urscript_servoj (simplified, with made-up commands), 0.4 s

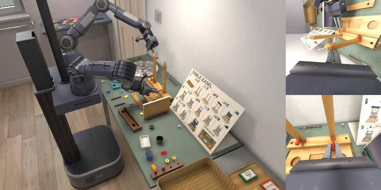R joints 56 57 33 130 -6 -55 125, 485 -277 80, 85 -1 -53, -1 -100 0, 12. L joints -19 56 1 71 37 49 -5, 561 -136 242, 0 -76 -64, 0 64 -76, 2. Torso joints 572. Base. Camera -22 -1257 911, 31 73 -62, 91 -41 -4
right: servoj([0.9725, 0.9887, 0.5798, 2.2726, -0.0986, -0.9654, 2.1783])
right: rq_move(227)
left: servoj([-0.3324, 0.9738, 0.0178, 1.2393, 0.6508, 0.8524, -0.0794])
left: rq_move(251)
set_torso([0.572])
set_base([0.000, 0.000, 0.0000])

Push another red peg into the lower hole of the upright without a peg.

right: servoj([0.9697, 0.9862, 0.5817, 2.2612, -0.0978, -0.9469, 2.1769])
right: rq_move(255)
left: rq_move(241)
set_base([0.000, 0.000, -0.0001])
